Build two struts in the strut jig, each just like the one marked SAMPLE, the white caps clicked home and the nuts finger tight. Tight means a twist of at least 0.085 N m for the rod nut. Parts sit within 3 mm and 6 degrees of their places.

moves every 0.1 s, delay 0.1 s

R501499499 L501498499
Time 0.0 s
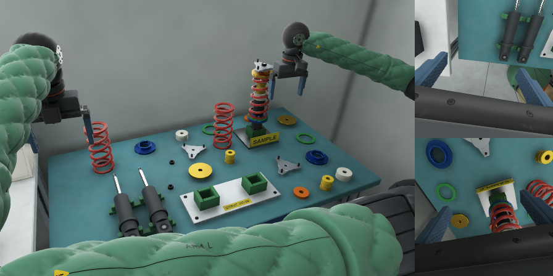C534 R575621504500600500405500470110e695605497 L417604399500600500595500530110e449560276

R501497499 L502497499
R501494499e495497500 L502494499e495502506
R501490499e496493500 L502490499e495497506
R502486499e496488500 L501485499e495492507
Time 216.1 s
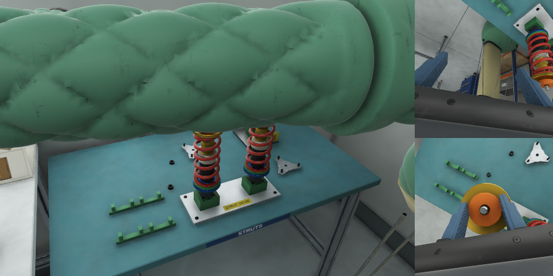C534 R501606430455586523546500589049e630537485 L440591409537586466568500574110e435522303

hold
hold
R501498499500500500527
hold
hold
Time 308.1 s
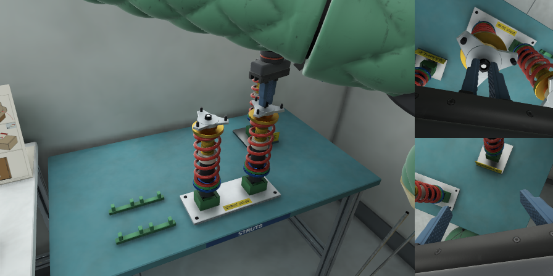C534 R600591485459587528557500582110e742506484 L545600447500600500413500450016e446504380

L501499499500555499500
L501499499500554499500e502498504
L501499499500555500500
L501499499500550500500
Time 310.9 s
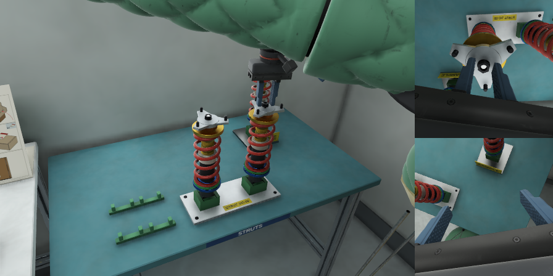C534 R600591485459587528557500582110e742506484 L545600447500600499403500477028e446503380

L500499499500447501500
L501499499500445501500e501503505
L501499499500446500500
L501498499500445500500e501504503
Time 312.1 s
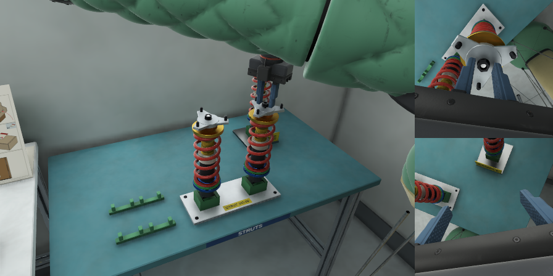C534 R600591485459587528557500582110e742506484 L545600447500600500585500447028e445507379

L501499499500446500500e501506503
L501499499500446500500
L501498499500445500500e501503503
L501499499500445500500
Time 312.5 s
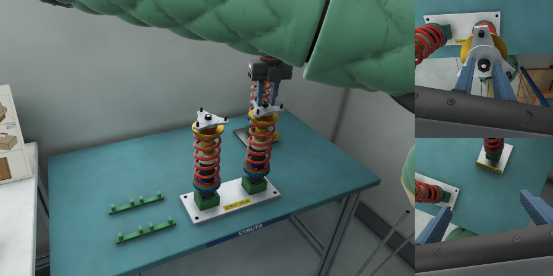C534 R600591485459587528557500582110e742506484 L545600447500600499597500522028e445508379

L501498499501447501500e501505503
L501499499500451501500
L501499499500457500500e502503504
L500499499500470500500
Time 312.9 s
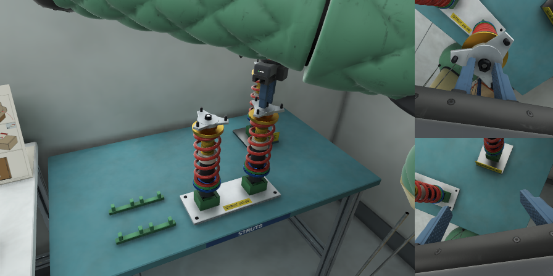C534 R600591485459587528557500582110e742506484 L545600447500600499548501588028e445510379

L501499498500486500500
hold
L501498499
hold
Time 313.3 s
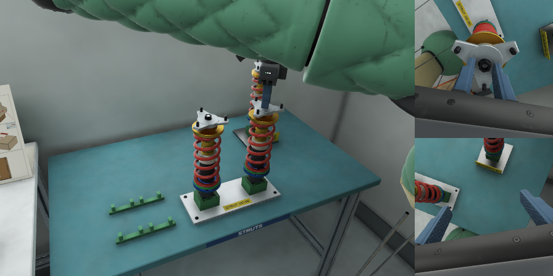C534 R600591485459587528557500582110e742506484 L545600447500600499530501596028e445510378

hold
L501499499500500500472
hold
hold
hold
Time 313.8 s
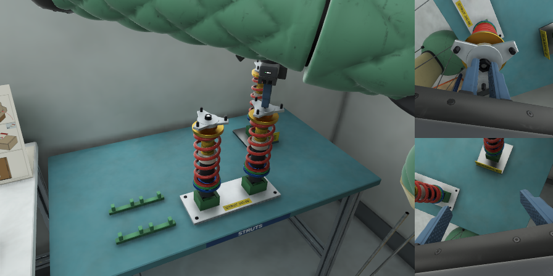C534 R600591485459587528557500582110e742506484 L545600447500600499530501596016e445510378

L500499499500502500500
L500499499501514500500
L501499499501529500500e501499504
L501499499500542500500
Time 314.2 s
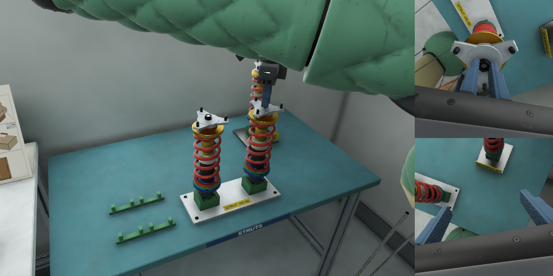C534 R600591485459587528557500582110e742506484 L545600447500600499537500593016e445510378

L501499499500550500500e503496506
L501499499500553500500
L501499499500555500500
L501499499500554500500e502499505
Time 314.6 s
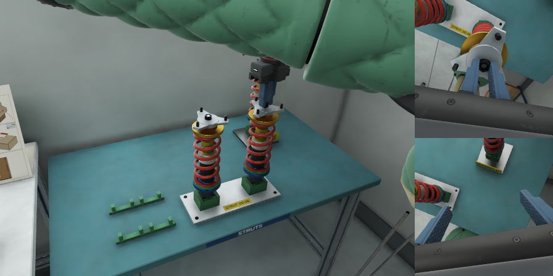C534 R600591485459587528557500582110e742506484 L545600447500600500587500549016e445508379

L501499499500554500500
L501499499500555500500e502497505
L501499499500554499500
L501499499500555499500e502497504
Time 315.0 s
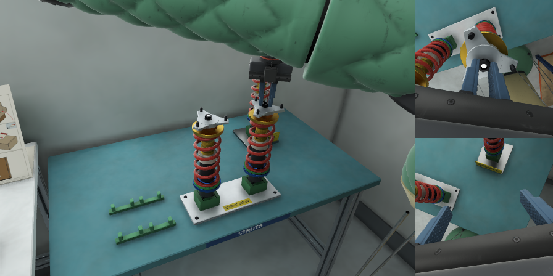C534 R599591485459587528557500582110e742506484 L545600447500600500593500464016e445507379

L501499499500555500500
L502499499500553500500
L502499499500555500500e502498505
L501499499500555500500
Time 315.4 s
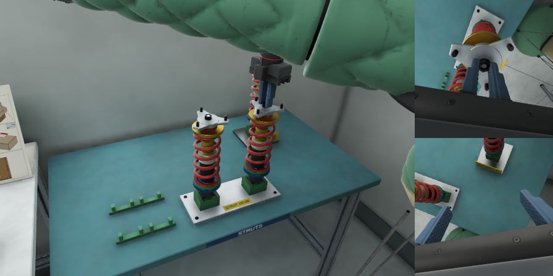C534 R600591485459587528557500582110e742506484 L545600447500600500550500413016e446506379

L501499498500555500500e503497505
L501499498500554500500
L502499499499554500500e502498506
L501499499499554500500
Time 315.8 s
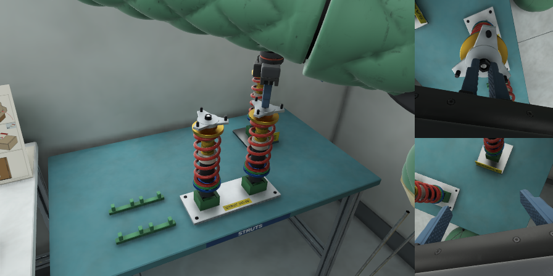C534 R600591485459587528557500582110e742506484 L545600447500600500464500407016e446504380

L501499499500555500500e503498505
L501499498500555499500
L501499499499555500500e502498506
L501499499500554500500
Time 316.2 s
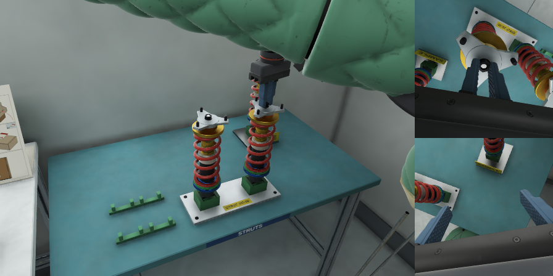C534 R600591485459587528557500582110e742506484 L545601447500600500408500460016e446503380

L501499499500554500500e503497506
L501499498500555499500
L501499499500553499500e501498503
L501499499500547500500
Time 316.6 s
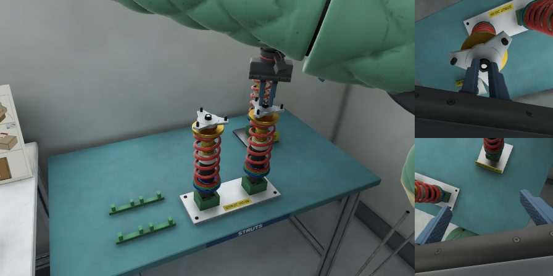C534 R600591485459587528557500582110e742506484 L545601447500600500404500527016e447502380

L500499499500537500500
L500499498500521500500
L501499498500508500500
hold
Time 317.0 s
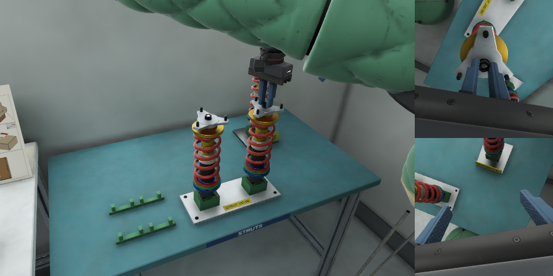C534 R600591485459587528557500582110e742506484 L545601447500600500431500573016e447502380

hold
L500499499500500500515
L500499499500500500512
hold
hold
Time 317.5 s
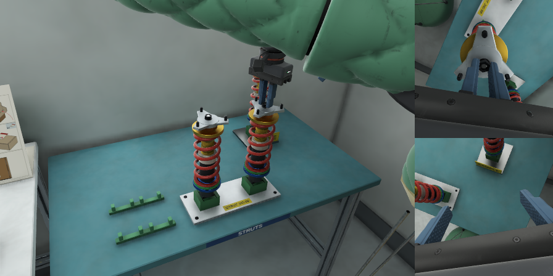C534 R600591485459587528557500582110e742506484 L545601447500600500432500574016e447502380

L501498499500498500500
L501498499500486500500e503500505
L501499499500471500500
L501499499500458500500
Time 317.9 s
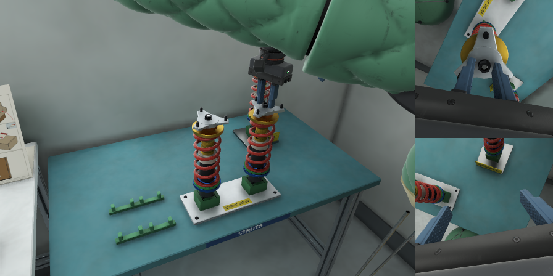C534 R599591485459587528557500582110e742506484 L545601447500600500427500568028e447502380

L501499499500450500500e501503504
L500499499500447501500
L501498499500445501500
L501499499500445500500e502505504
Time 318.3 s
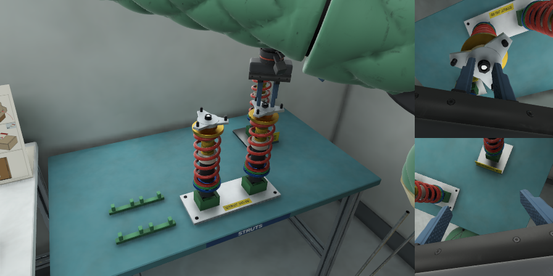C534 R600591485459587528557500582110e742506484 L545601447500600500400500508028e447502380

L501498499500445500500
L501498499500446501500
L501498499500445501500e500504504
L501499499500447500500
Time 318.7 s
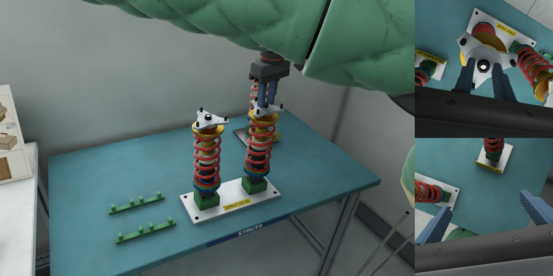C534 R600591485459587528557500582110e742506484 L545600447500600499425500434028e446504380

L501499499500447500500e502503504
L501500499500446500500
L501498500500446501500e500503504
L501498499500446501500
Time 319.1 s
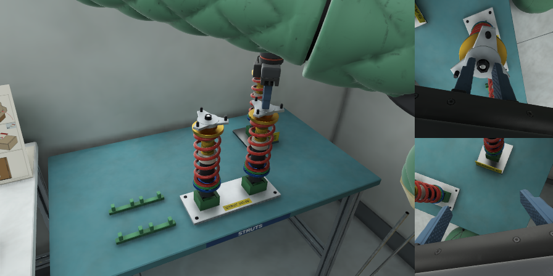C534 R600591485459587528557500582110e742506484 L545601447500600500494500400028e446505379

L501499499500445501500e500503504
L501500498500445500500
L501498499500446500500e501504503
L501499499500446500500
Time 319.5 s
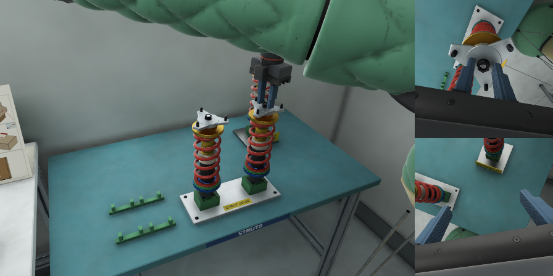C534 R600591485459587528557500582110e742506484 L545601447500600500566500425028e446507379

L501499499500446500500e501503503
L501499499500446500500
L501498499500445501500
L501499499500446501500e502504505
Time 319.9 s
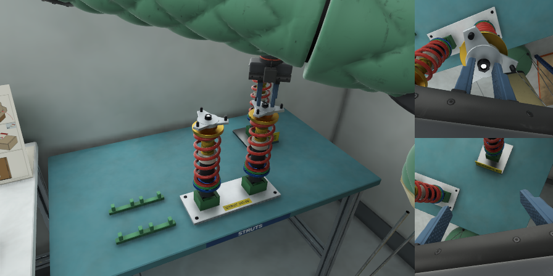C534 R600591485459587528557500582110e742506484 L545601447500600500600500503028e445509379

L501499499500446500500
L501498499500446500500e501504503
L500498499500447500500
L501499499500453501500e500502504
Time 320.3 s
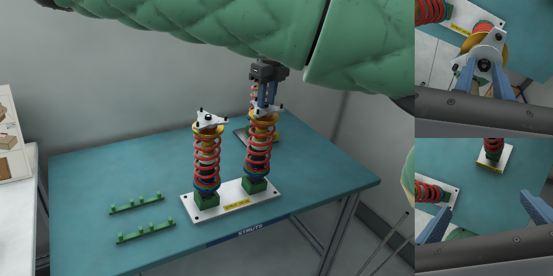C534 R600591485459587528557500582110e742506484 L545601447500600499575500566028e445509379

L501500499500462501500
L501499499500478500500
hold
hold
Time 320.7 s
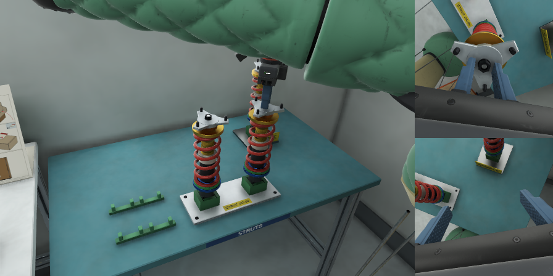C534 R600591485459587528557500582110e742506484 L545601447500600499531501595028e445510379

L501498499
hold
hold
L501499499501500501472
hold
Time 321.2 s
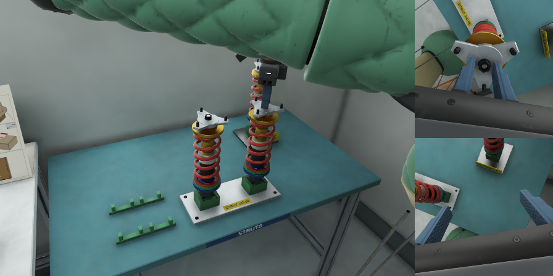C534 R600591485459587528557500582110e742506484 L545601447500600499530501595028e445510378

L501498499500500500500
hold
L500498499500508500500
L500498498500521500500
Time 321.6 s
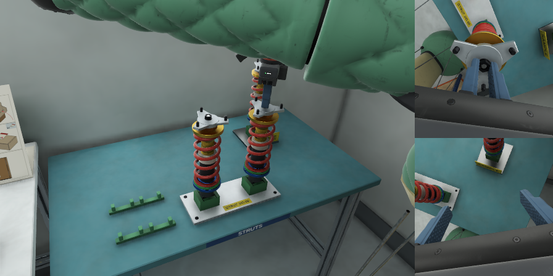C534 R600591485459587528557500582110e742506484 L545601447500600500530500595016e445510379

L501498498500535500500e503498505
L501498499500546500500
L501498499500552500500e502496505
L501498499500554500500
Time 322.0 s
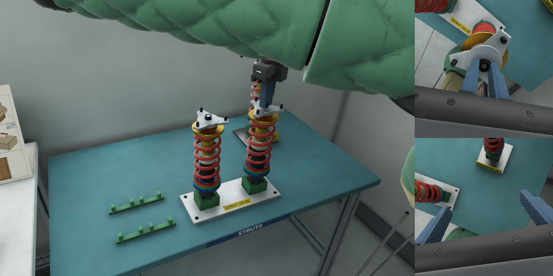C534 R600591485459587528557500582110e742506484 L545601447500600500576500565016e445509379

L501498499500554500500
L501498499499554500500e502498505
L501498499499554500500
L501498499500555500500e503496505
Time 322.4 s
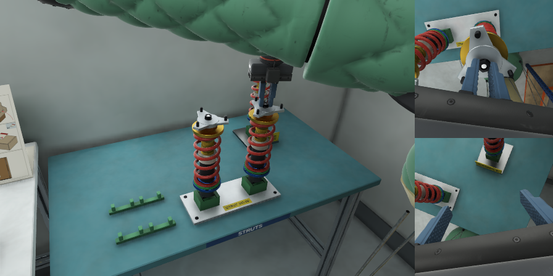C534 R599591485459587528557500582110e742506484 L545601447500600500600500492016e445508379

L501498499500554499500
L501498499500553500500e501497504
L501498499500553500500
L502498499500555500500e503497506
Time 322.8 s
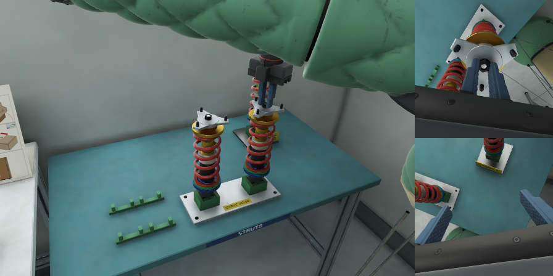C534 R600591485459587528557500582110e742506484 L545601447500600500565500424016e445507379

L502498499500554500500
L502498499500555500500e502498505
L501498499500554499500
L501498499499554499500e503497505
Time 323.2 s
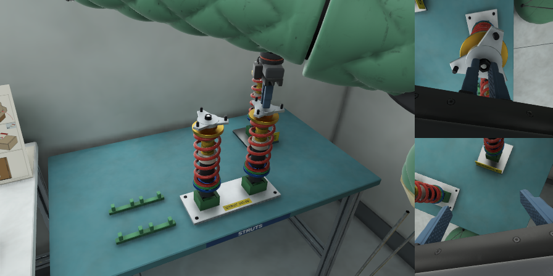C534 R599591485459587528557500582110e742506484 L545601447500600500483500402016e446505380

L501498498500554500500
L502498499500554500500e503497506
L501498499500554500500
L501498499500555500500e503498506
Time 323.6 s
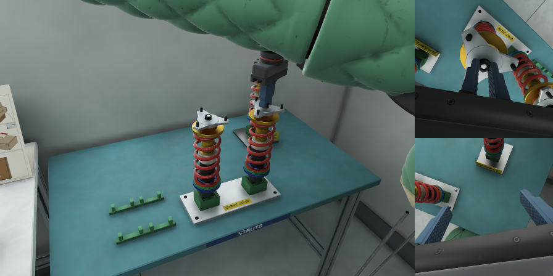C534 R600591485459587528557500582110e742506484 L545601447500600500425500434016e446504380

L501498498500555499500
L501498498500553500500e503498505
L501498498500555500500
L501498499500555500500e503498505
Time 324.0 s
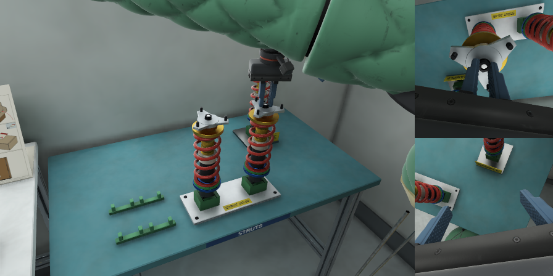C534 R600591485459587528557500582110e742506484 L545601447500600500400500507016e447503380

L501498499499551499500
L500498499499542499500e503498505
L500498498500530500500
L501498498500515500500
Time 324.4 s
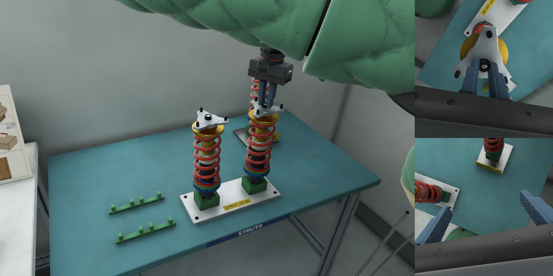C534 R600591485459587528557500582110e742506484 L545601447500600500427500568016e447502381

hold
hold
L500498499500500500515
L500498499500500500512
hold
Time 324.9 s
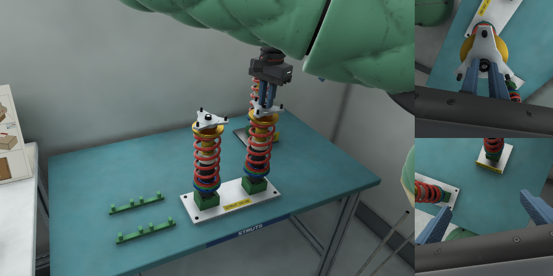C534 R600591485459587528557500582110e742506484 L545601447500600500432500574016e447501381

hold
L501499499500497500500
L501499499500486500500
L501499499500472500500
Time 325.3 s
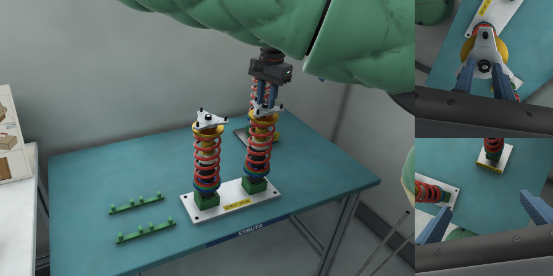C534 R600591485459587528557500582110e742506484 L545601447500600500429500571028e447501380

L501499499500459500500e501503504
L501499499500450500500
L501498499500446501500e502503505
L501499499500445501500
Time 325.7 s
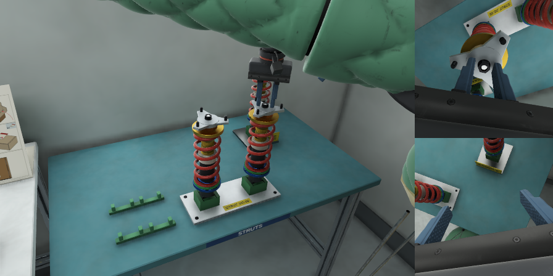C534 R600591485459587528557500582110e742506484 L545601447500600499401501517028e446502380

L501498500500446501500e501503504
L501498499500445500500
L501499499500445500500e500503503
L501499499500445501500
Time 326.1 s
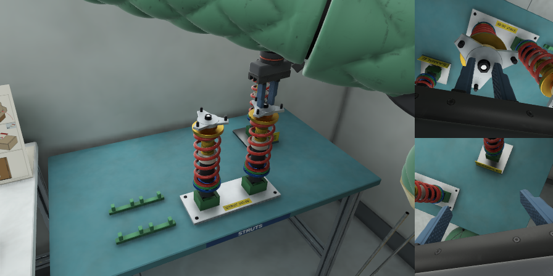C534 R600591485459587528557500582110e742506484 L545601447500600499419500442028e446504380

L501499499500446501500
L501499498500445500500e501505503
L501498499500446500500
L501498499500447501500e501503504
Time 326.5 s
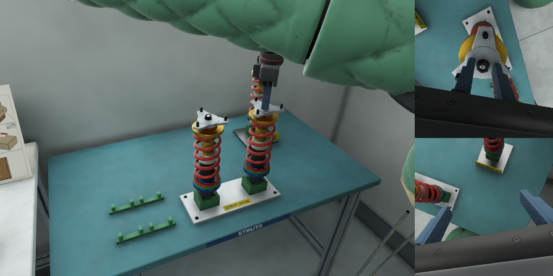C534 R600591485459587528557500582110e742506484 L545601447500600499484500401028e446505380

L501499499500445501500
L501499499500445500500e501504503
L501499499500446500500
L501499499500445500500e502504504
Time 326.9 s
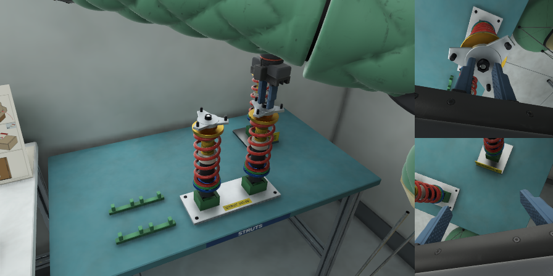C534 R600591485459587528557500582110e742506484 L545601447500600499566499425028e446506379

L501499499500445501500
L501498499500446501500e501504504
L501498499500446500500
L501499499500446500500e499504502
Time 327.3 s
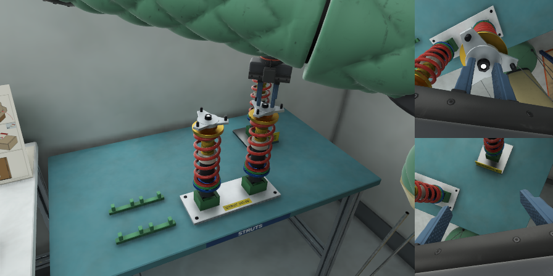C534 R600591485459587528557500582110e742506484 L545601447500600499599500484028e446507379

L500499499500446500500
L500499499500446501500e500503503
L501500499500445501500
L502498499500447500500e501505503
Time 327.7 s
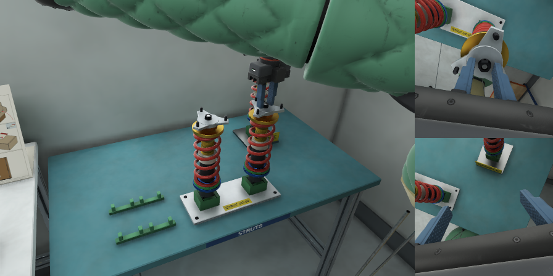C534 R600591485459587528557500582110e742506484 L545601447500600499581501559028e445509379

L501498499501454500500
L501498499501463500500
L501499499500478500500
L500499499500491500500
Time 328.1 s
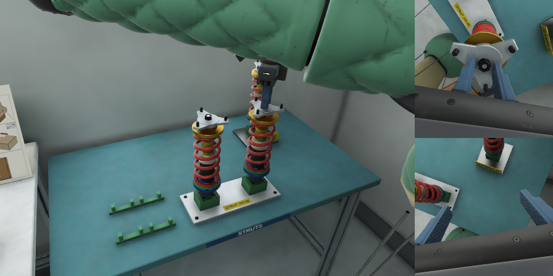C534 R600591485459587528557500582110e742506484 L545601447500600500532500595028e445511378

hold
hold
L501498499500501500472
hold
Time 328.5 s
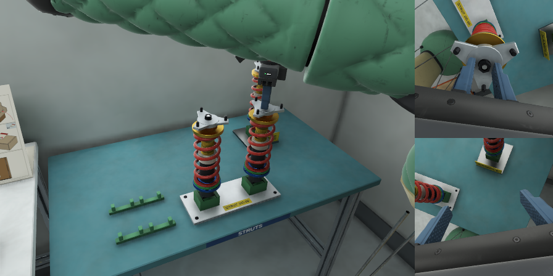C534 R600591485459587528557500582110e742506484 L545601447500600500529500596028e444511378

hold
L501499499
L501499499500502501500
L501499498500514500500e503496506
L501499498500528500500
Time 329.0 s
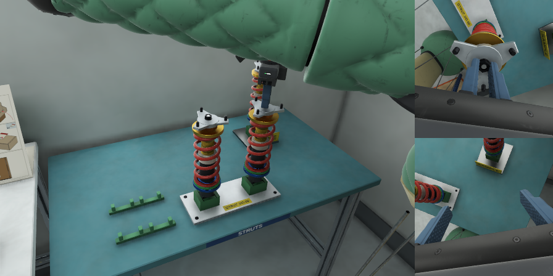C534 R600591485459587528557500582110e742506484 L545601447500600500531500595016e445511378

L501499499500541500500
L501499499500550500500e502498505
L501499499500553500500
L501499499500554500500
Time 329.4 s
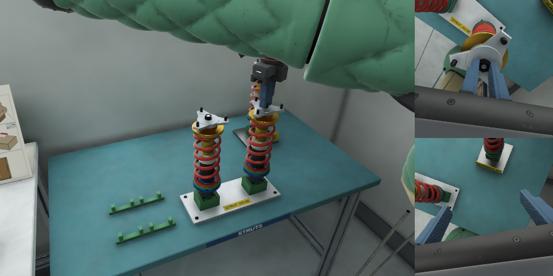C534 R600591485459587528557500582110e742506484 L545601447500600500575500566016e445509379

L501499499500554500500e503499505
L501499499500553500500
L501499498500554500500e503497505
L501499499499554499500
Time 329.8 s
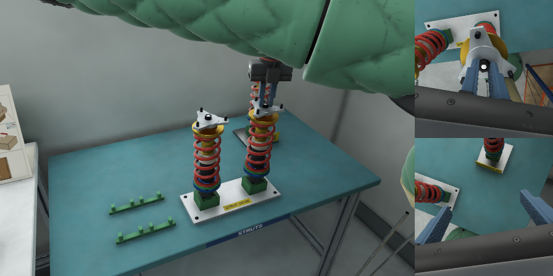C534 R600591485459587528557500582110e742506484 L545601447500600500600500493016e445508379

L501499499499555500500e502497506
L501499498500554500500
L501499498500553500500e501498504
L501499499500554500500
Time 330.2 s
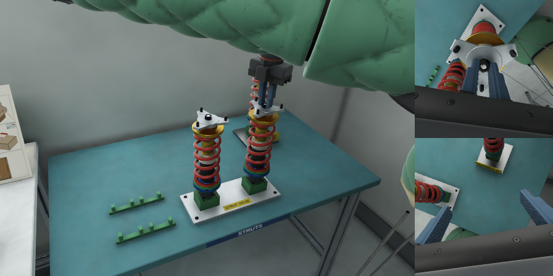C534 R600591485459587528557500582110e742506484 L545601447500600500566500424016e446507379

L501499499500555500500e504497506
L501499499499555500500
L501499499499553499500e502498505
L501499499500554499500
